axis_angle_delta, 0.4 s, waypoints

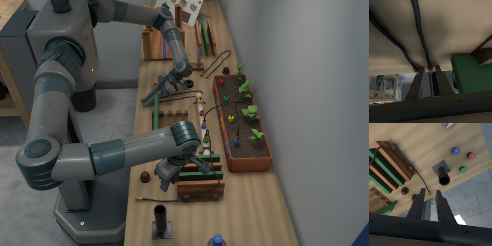R 420 -554 221, -19 17 -97, -68 -73 0, 28. L 315 109 17, -75 -18 -64, 23 -97 0, 27. Base. Camera 438 -1171 1055, 4 73 -68, 100 -6 0

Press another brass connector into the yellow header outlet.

right position: 0.0 0.0 0.0
left position: 0.0 0.0 1.0; gripper: 0.0
base: -0.1 0.1 0.0
